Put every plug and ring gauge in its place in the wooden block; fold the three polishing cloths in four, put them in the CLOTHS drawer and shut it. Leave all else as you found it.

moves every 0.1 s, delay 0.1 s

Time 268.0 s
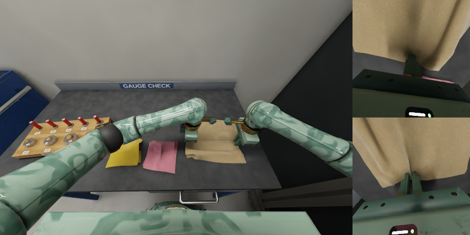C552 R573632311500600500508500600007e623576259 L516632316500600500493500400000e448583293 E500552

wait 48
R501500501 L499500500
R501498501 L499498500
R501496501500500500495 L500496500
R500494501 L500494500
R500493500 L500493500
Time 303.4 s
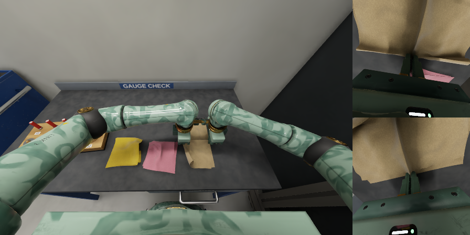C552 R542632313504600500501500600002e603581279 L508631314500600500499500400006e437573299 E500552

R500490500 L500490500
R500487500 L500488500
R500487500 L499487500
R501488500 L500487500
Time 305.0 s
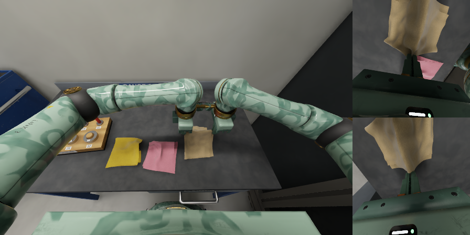C552 R543609315503600500501499600002e606566286 L508609316500600500500500400002e437557305 E500552

R504473508 L503473508
R505476511 L505476511
R506481513 L505482513
R505488513 L505488513
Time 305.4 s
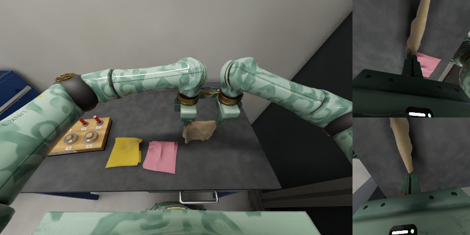C552 R545598320503600500501500600002e606558289 L510598320500600500499500400002e440549306 E500552

R504494512 L504493511
R502497507 L502497506500500500500
L500499502
hold
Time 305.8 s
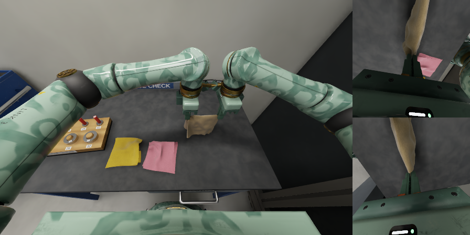C552 R546597323503600500501500600002e606557289 L511596323500600500499500400002e442548306 E500552

hold
hold
hold
hold
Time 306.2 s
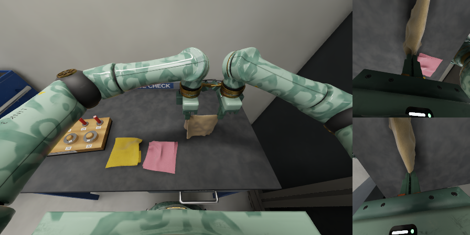C552 R546597323503600500501500600002e606557289 L511597323500600500499500400002e442548306 E500552

hold
hold
hold
hold
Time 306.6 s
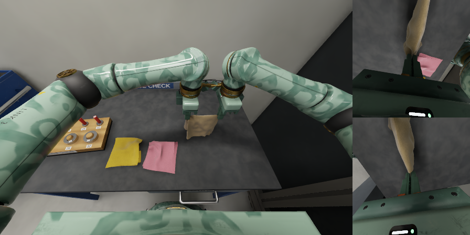C552 R546597323503600500501500600002e606557289 L511597323500600500499500400002e442548306 E500552

R500505497 L500505497
R500511493 L500511493
R500513488 L500513488e497513498
R500512484 L500512484
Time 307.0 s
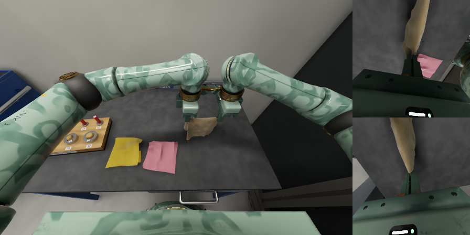C552 R546600321503600500501500600002e606559289 L511600321500600500499500400002e442550306 E500552

R500510480 L500510480
R500509477 L499509478
R501509478 L499509478
R500510479e505510492 L500511479
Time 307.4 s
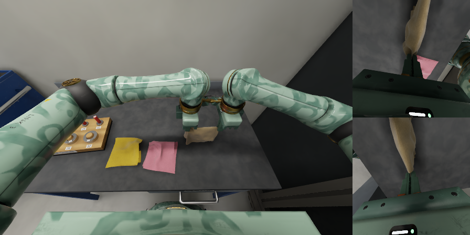C552 R546605311503600501501499600002e610562284 L511605312500600501499501400002e440554305 E500552

R500512481499500500500 L500512480
R500514481 L500513481
R500515482 L500514482
R500515483 L499516482
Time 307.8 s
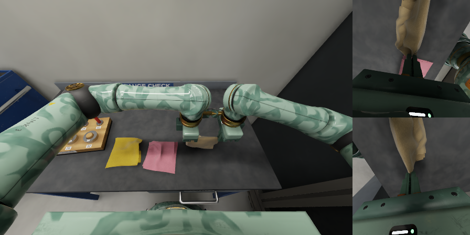C552 R546612303503600500501500600002e612567281 L511611303500600500500500400002e440558304 E500552

R500516483 L499516483
R500516483 L500516484
R500516483 L500516483e501516495
R500516483 L500516482
